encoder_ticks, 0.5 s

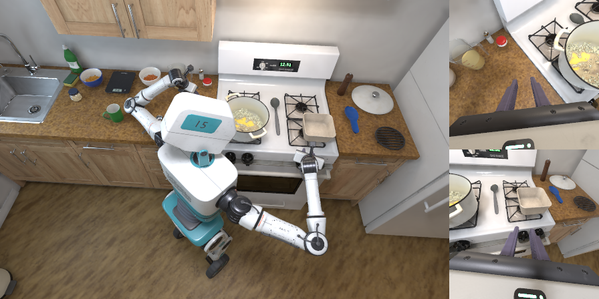R joints 76 70 -62 119 -107 60 26, 555 -240 1110, 69 32 -65, 43 -90 0, 30. L joints -7 80 45 128 -98 105 43, 383 446 1131, 48 13 -87, 26 -96 0, 36. Torso joints 392. Base. Camera -269 -463 2216, 39 39 -83, 73 -69 2
2915,2845,1346,3404,831,2730,2345,30,1967,2963,2562,3505,937,3248,2540,36,392,0,0,2048

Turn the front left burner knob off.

2915,2842,1346,3403,830,2732,2346,30,1968,2958,2565,3506,936,3251,2538,36,392,0,0,1930
